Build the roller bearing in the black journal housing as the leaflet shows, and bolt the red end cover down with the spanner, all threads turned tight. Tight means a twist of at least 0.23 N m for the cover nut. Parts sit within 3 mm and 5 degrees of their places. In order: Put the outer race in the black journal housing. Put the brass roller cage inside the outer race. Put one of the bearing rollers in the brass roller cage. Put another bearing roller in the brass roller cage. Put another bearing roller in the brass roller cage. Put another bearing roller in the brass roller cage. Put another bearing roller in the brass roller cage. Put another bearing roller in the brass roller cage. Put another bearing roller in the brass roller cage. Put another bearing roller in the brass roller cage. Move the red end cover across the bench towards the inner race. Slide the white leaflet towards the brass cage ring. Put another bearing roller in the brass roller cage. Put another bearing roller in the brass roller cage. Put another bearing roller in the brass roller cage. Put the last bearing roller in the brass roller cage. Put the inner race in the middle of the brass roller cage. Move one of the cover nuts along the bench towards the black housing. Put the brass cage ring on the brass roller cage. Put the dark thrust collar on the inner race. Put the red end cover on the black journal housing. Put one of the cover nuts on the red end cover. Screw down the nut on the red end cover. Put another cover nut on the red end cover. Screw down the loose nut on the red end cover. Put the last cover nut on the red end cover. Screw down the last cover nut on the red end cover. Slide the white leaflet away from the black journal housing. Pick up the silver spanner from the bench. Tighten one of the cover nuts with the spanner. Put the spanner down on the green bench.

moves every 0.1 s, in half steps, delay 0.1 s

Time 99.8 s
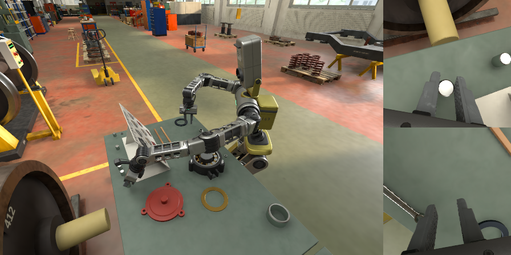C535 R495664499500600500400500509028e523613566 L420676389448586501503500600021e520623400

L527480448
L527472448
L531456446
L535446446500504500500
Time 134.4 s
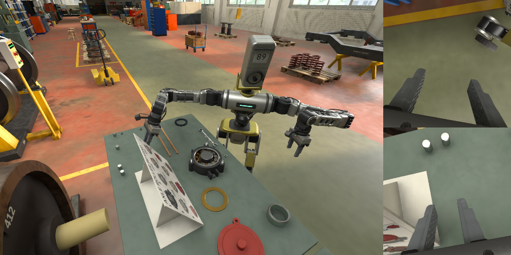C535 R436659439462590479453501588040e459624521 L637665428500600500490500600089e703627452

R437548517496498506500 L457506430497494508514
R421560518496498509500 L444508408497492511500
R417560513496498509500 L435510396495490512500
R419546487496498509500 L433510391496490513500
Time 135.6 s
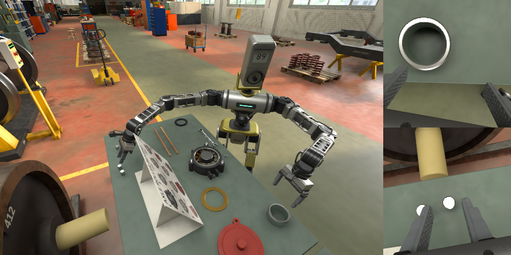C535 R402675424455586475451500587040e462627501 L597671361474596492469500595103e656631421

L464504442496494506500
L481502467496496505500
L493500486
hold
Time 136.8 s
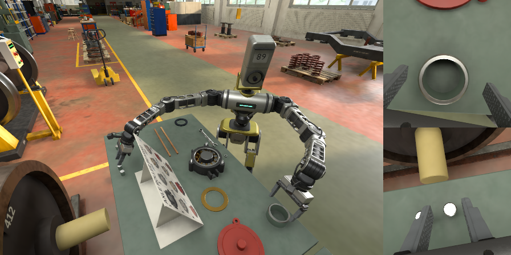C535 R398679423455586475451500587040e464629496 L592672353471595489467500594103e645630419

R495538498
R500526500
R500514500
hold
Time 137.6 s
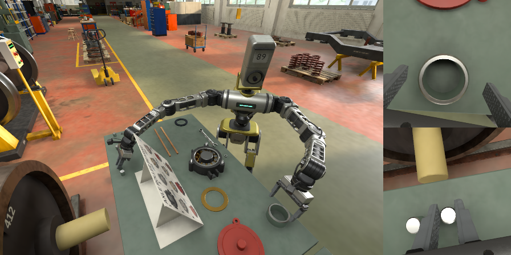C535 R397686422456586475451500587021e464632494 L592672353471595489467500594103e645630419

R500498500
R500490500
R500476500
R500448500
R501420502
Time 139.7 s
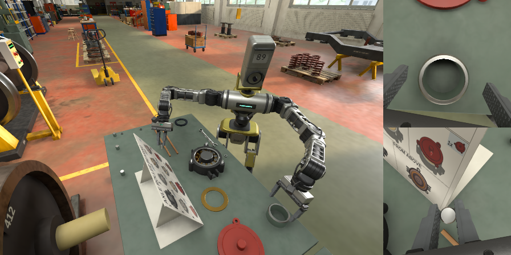C535 R465661439497586449400499504021e461627538 L592672353471595489467500594103e645630419

R637500504499436498500
R637500504501436497500
R637500504501436497500
R631500505499438498500
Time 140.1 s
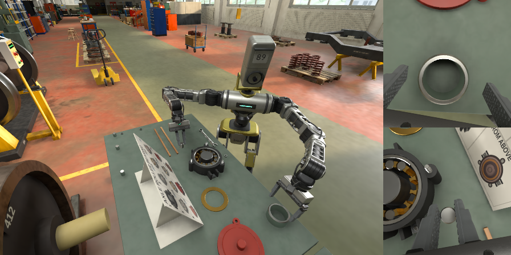C535 R494661440522586453409500458021e460627533 L592672353471595489467500594103e645630419

R608500505499450498500e495488455
R581502505500462500500e499488462
R547512503500478500500e501496475
R518522500499490498500e501504493
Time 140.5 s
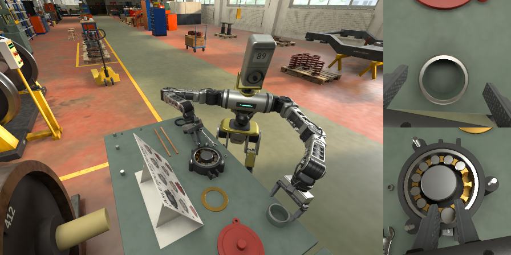C535 R512662441534586461425499433021e459625525 L592672353471595490467500594103e646630419

R504518500
R500510500
hold
hold
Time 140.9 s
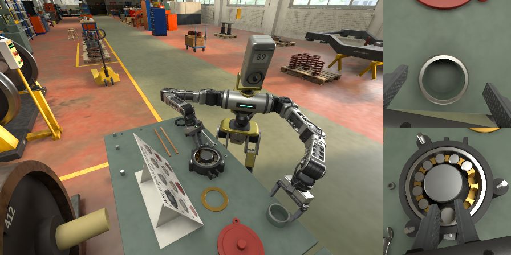C535 R513665441535585462427500432021e459626526 L592672353471595489467500594103e646630419

hold
R501506502
R501512502503500501500
R501518502
R500522500
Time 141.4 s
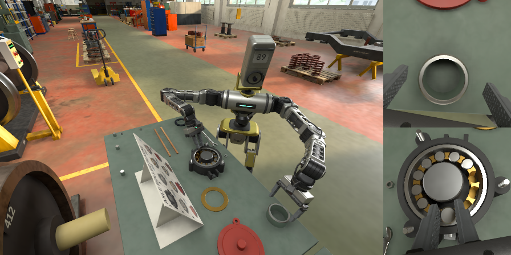C535 R513668442535586463426500432021e459626525 L592672353471595489467500594103e646630419

R500524500
R500524500
R501524502
R501524502
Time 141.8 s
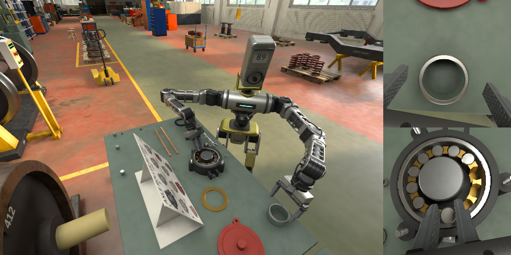C535 R513673442535586463427500432021e459627525 L592672353471595489467500594103e646630419

R500520500
R500514500
R500508500
hold
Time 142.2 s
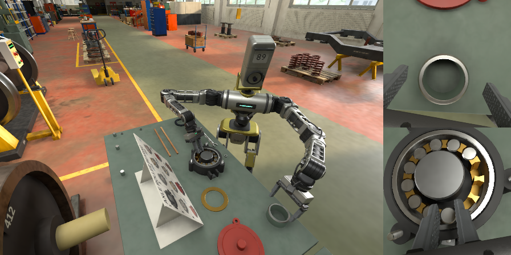C535 R513676442535586463427500432021e459627525 L592672353471595489467500594103e646630419

hold
hold
R500498500500500500510
R500498500500500500507
hold
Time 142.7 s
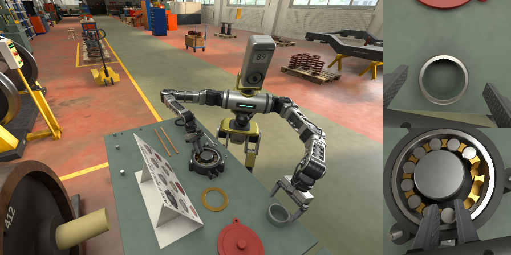C535 R513676442535586463427500432028e459627525 L592672353471595489467500594103e646630419

hold
R500494500
R500484500
R500468500
R498454501500502500500
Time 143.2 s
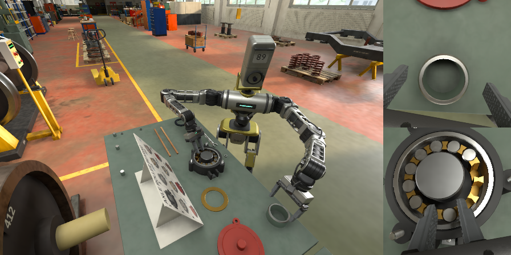C535 R513674442535586463427500432028e459627525 L592672353471595489467500594103e646630419

R486458503500508500500
R464476505500514500500
R433492510500526500512
R402498514500542500500
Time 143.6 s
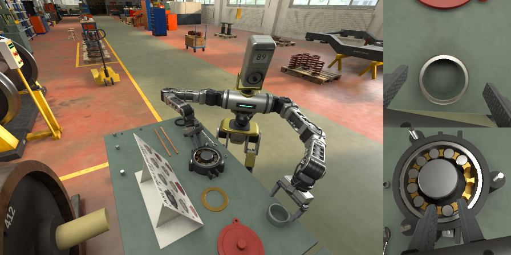C535 R508666443532586460421500439031e460627531 L592672353471595490467500594103e646630419

R382500520500552500500
R374502522500554500500
R370502522500554500500e517514554 Le498500501
R368500523500556500500e517514543
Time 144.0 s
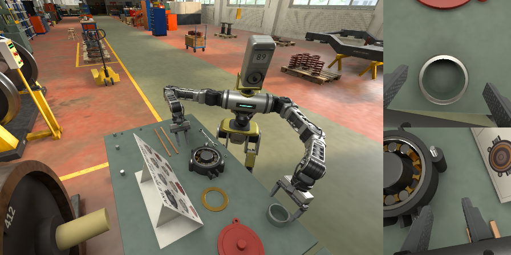C535 R481667447514586451404501473040e463629546 L592672353471595490467500594103e645630419

R369500525501556502500e513508529
R369500525501556502500
R370502522500554500500
R371502516498552501500
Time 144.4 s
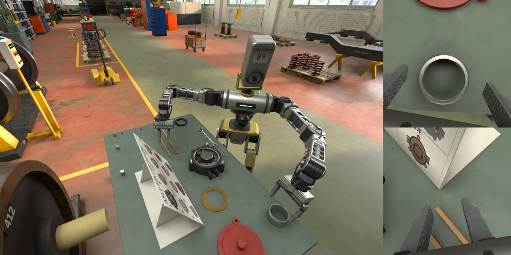C535 R452667452493586449401501516040e465629551 L592672353471595489467500594103e646630419

R375500501499544503500
R379498479501534502500
R382500459501528502500
R385500447501522502500
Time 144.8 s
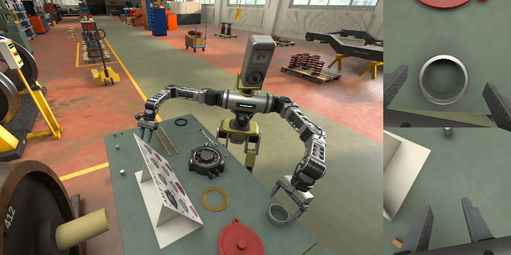C535 R425667451478586454411501545040e462628541 L592672353471595489467500594103e646630419

R395500444501518502500
R408502444498514501500
R438512444499510503500
R478526439499506503500e501494428
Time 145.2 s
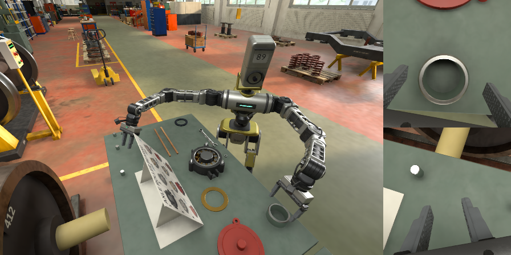C535 R403667439472586457418501557040e459626520 L592672353471595489467500594103e646630419

R507534436499504503500
R524538436
R530534440
R528518445
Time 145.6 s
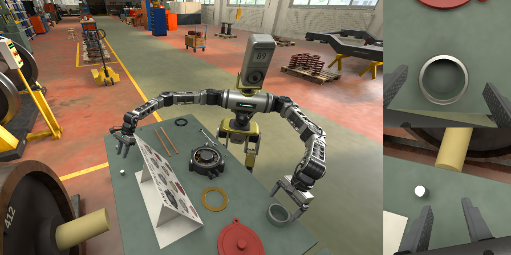C535 R404675426470586458419500559040e460627509 L592672353471595489467500594103e646629419

R523506457
R517502471
R508500485
R504500494
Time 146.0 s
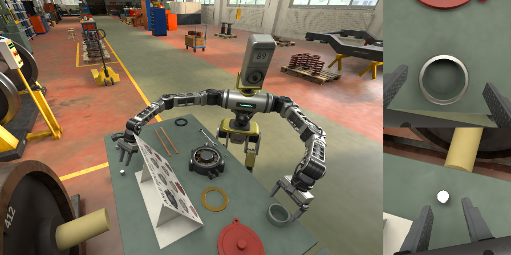C535 R409676418470585458419500559040e461627504 L592672353471595489467500594103e646629419

hold
hold
hold
R498504496
R495510491
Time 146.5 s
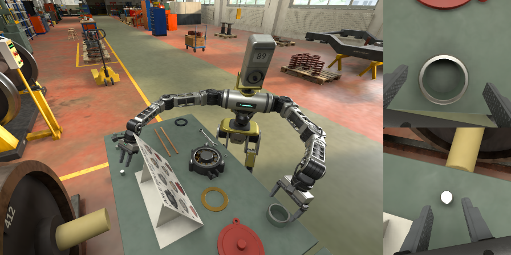C535 R409676417470585458419500559040e461627503 L592672353471595489467500594103e646629419

R492524484502498499500
R489534483
R494540488
R497538495
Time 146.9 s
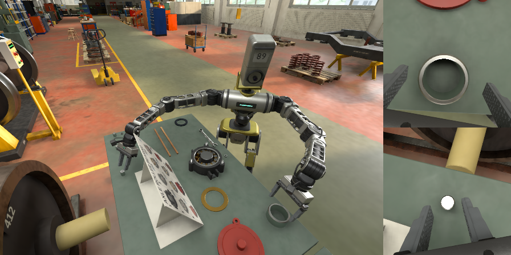C535 R407682414471586458418500558040e463630497 L592672353471595489467500594103e646629419

R499526498
R498514501
hold
R500502500500500500478
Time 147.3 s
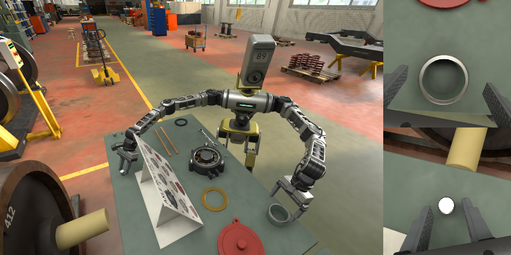C535 R407687414470586458419500558040e464632496 L592672353471595489467500594103e646629419

hold
hold
hold
R501498502
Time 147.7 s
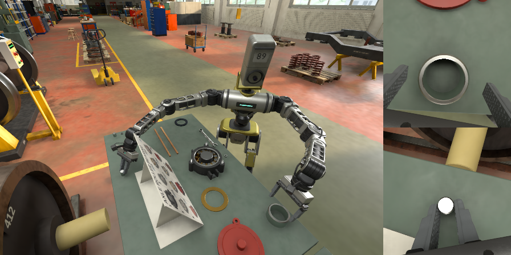C535 R407687414470586458419500558021e464632496 L592672353471595489467500594103e646629419

R501488502
R500474500
R501456502
R503444510
